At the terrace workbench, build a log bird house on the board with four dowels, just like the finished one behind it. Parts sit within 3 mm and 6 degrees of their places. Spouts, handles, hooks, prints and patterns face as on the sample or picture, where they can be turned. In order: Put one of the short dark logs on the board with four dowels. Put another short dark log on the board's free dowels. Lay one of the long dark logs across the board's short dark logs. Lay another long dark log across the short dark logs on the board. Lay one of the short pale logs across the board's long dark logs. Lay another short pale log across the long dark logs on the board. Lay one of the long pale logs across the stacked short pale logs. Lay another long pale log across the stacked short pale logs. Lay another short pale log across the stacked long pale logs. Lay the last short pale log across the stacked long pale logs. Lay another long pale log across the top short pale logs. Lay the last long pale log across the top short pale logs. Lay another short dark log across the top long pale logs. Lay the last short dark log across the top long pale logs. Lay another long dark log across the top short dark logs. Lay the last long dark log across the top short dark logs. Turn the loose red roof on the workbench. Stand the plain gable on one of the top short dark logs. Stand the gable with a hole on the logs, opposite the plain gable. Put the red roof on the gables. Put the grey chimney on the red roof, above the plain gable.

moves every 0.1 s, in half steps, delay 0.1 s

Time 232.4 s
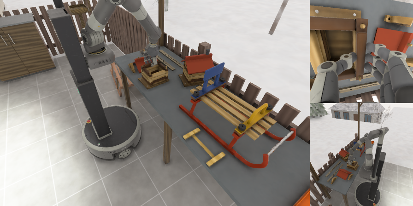C544 R490684559488597521450476583019t500477676i530519678m500519678r470519678e451545495

Rt500498500i500504500m500504500r500504500
Rt500497500i500504500m500504500r500504500
hold
hold
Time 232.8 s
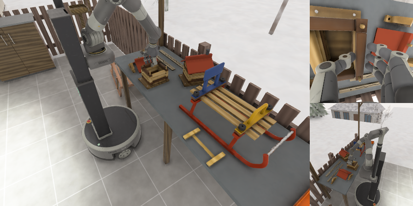C544 R490685559488597521450476583027t500473676i530523678m500523678r470523678e451546495

hold
hold
R500490500t500494500i500507500m500507500r500507500
R502480502e489492494
R501464506498502500500t500495500i500507500m500507500e480482501
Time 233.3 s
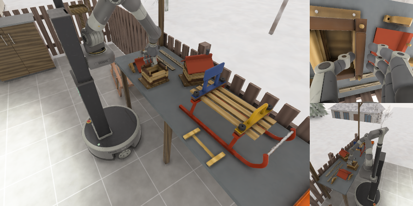C544 R490683559488597521450476583034t500470676i530527678m500527678r470527678e451545495

R500450514496506499500r500503500e472472514
R501452535492510497500e475464537
R503462553491514495500e485464561
R504468569487520494500e493466580
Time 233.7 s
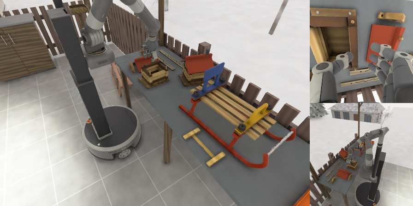C544 R490674564491598517455481587042t500467676i530532678m500532678r470531678e446540499

R506472576483524494500
R504476573483522494500
R503478565487520494500
R505482551490516497500
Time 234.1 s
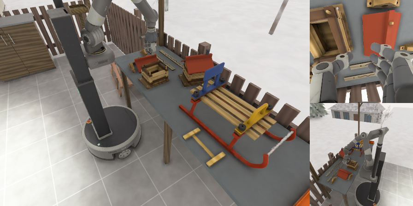C544 R492667581499600505471495596042t500466676i530532678m500532678r470531678e445533521

R505486539492512499500
R502492529494508499500
R502496516496506497500
R499498506
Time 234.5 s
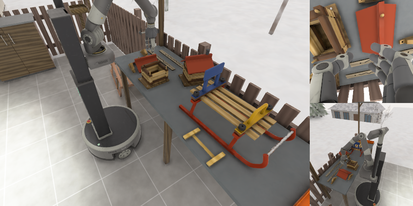C544 R492665588500600500478500598042t500466676i530532678m500532678r470531678e446533527

R500498502500500500500
hold
hold
hold
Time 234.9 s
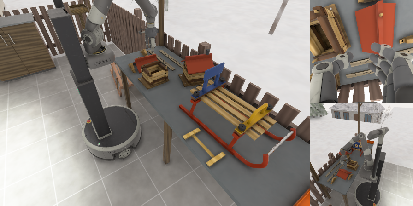C544 R492665588500600500479500598042t500466676i530532678m500532678r470531678e446533528

B500500497
B500500491
B500500484
B500500478
R500500498 B500500473
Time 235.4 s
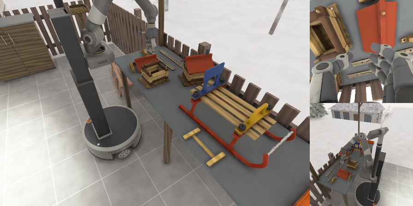C544 R494665585500600500481500598042t500466676i530532678m500532678r470531678e446533526

B500500467
B500500461
B500500455
R500500498 B500500451
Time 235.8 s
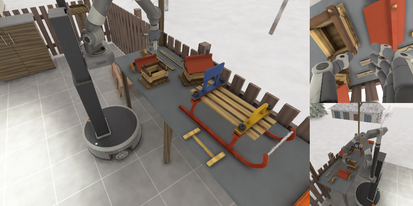C544 R499665574500600500491500600042t500466676i530532678m500532678r470531678e446533520

B500500446
B500500441
B500500437
B500500433
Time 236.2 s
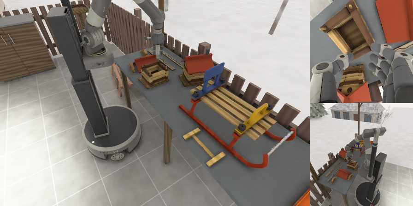C544 R506665554500600500507500600042t500466676i530532678m500532678r470531678e444533509

B500500429
R500500498 B500500427
B500500424
B500500421
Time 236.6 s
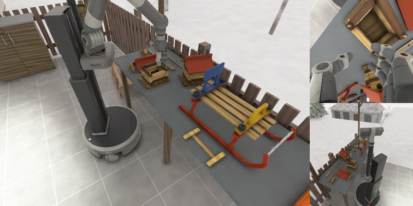C544 R509665526500600500529500596042t500466676i530532678m500532678r470531678e439533496

B500500419
B500500418
B500500417
B500500416
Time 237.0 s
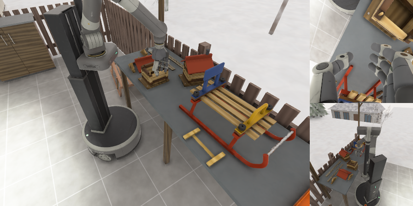C544 R506665495500600500551500586042t500466676i530532678m500532678r470531678e431533483

B500500416
B500500416
B500500417
B500500418
